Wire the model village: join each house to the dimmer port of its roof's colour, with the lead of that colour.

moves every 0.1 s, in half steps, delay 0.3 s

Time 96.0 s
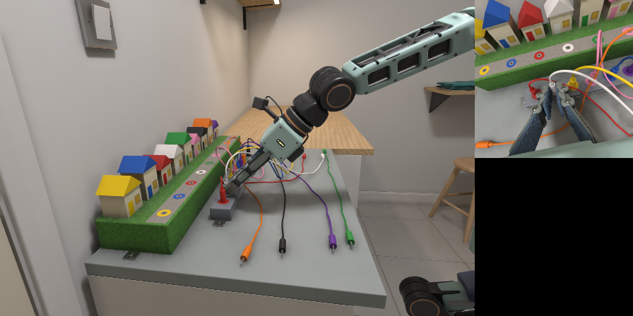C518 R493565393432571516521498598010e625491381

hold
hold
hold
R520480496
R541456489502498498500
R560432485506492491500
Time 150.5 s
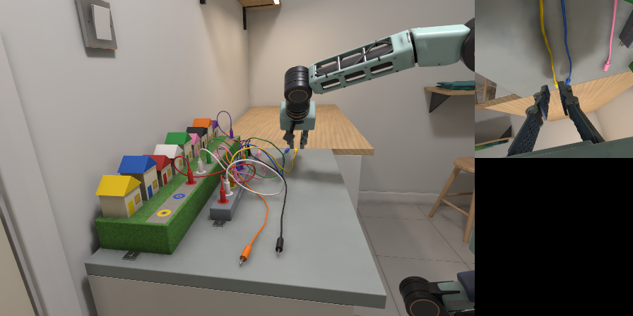C518 R543565471514571569402500520020e611499385

R510522565
R508524560500500500500
R506528540
R503528516
R501518504
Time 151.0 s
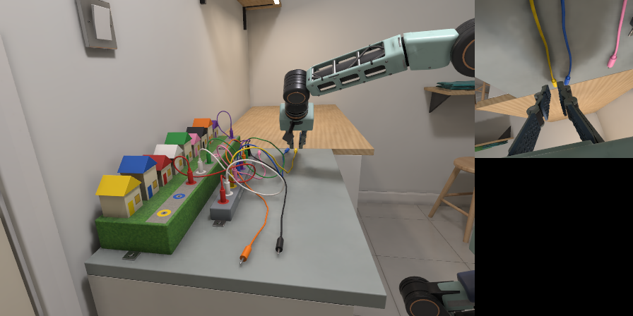C518 R545569483515571568402500521017e608501390

hold
hold
R500500498500500500482
hold
R500500500
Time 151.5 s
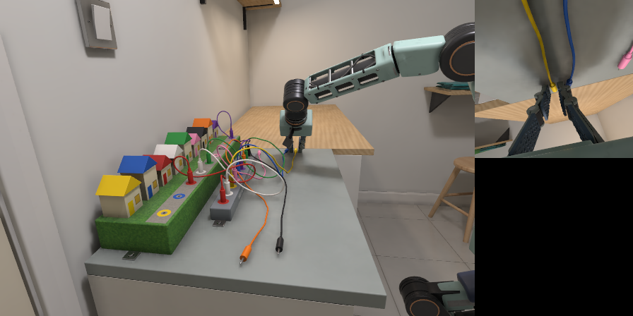C518 R545573485515571569402500521017e606502391

hold
hold
hold
R500496498498500500500
R494476489492500510500
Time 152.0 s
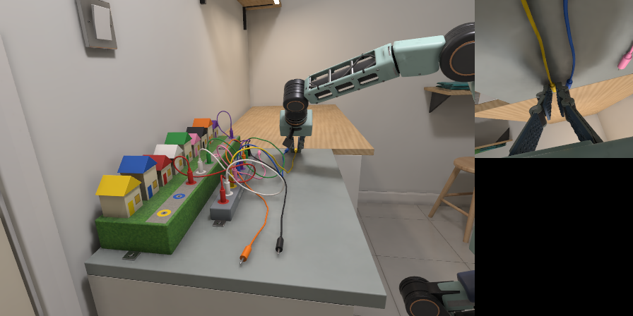C518 R545573485515571569402500521010e606502391

R485452477484500520500
R476428456474498532500
R466420438469500537500
R461428414471504539500
R456456399476506534500
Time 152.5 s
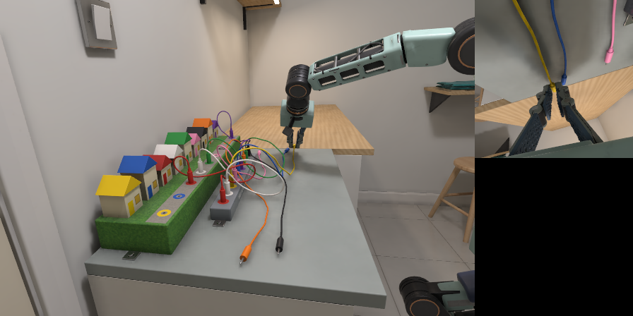C518 R541561478500582557403485521010e614497392

R456470389480508531500
R453474385480508531500
R456476387480508531500
R456476387478508531500
R456474389480508531500
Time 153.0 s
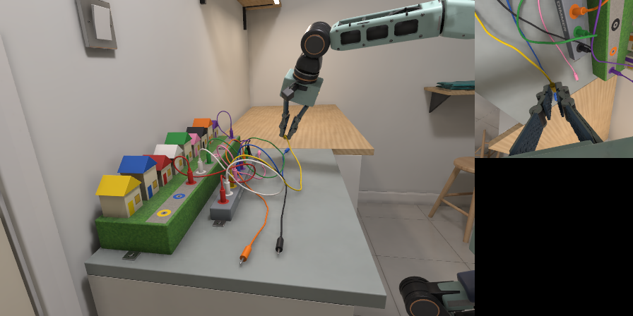C518 R529550449476588540414462533010e626490388

R456476389479510529500
R453474383480510531500
R449476386478512531500
R444478389478514531500
R437480395478518531500e495502475
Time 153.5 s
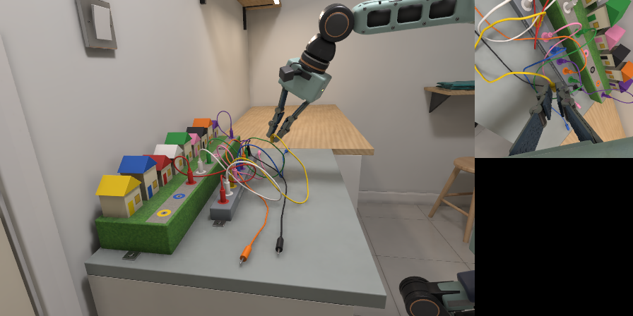C518 R517543418454585527431447549010e635487384

R430484398476524532500
R423486404474530532500
R416490411472534530500
R412492414470536531500
R409494417470540531500
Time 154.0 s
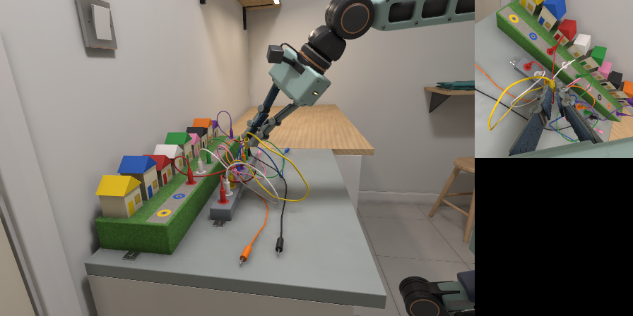C518 R500538392438575522458444571010e631489377

R409494419470540531500
R410496421470540531500
R417502427469538527500
R437520442465530518500
R458538464460520506500
